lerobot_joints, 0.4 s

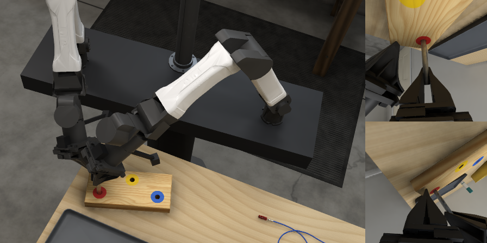R joints 22 6 147 -19 83 43, 376 -119 42, 61 38 -69, 11 82 55, 0. L joints 45 30 94 8 87 -3, 433 -87 101, 48 -56 -68, 76 65 0, 11. Camera 949 189 1216, -56 -9 -82, -28 96 8
{"right_j1.pos": 21.6, "right_j2.pos": 5.9, "right_j3.pos": 147.0, "right_j4.pos": -18.7, "right_j5.pos": 82.5, "right_j6.pos": 43.0, "right_grip.pos": 0, "left_j1.pos": 45.3, "left_j2.pos": 30.2, "left_j3.pos": 94.1, "left_j4.pos": 8.5, "left_j5.pos": 86.9, "left_j6.pos": -3.2, "left_grip.pos": 15}

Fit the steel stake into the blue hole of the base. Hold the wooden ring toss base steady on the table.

{"right_j1.pos": 21.6, "right_j2.pos": 5.9, "right_j3.pos": 147.0, "right_j4.pos": -18.7, "right_j5.pos": 82.5, "right_j6.pos": 43.0, "right_grip.pos": 0, "left_j1.pos": 45.4, "left_j2.pos": 28.5, "left_j3.pos": 90.2, "left_j4.pos": 14.1, "left_j5.pos": 86.9, "left_j6.pos": -3.2, "left_grip.pos": 2}
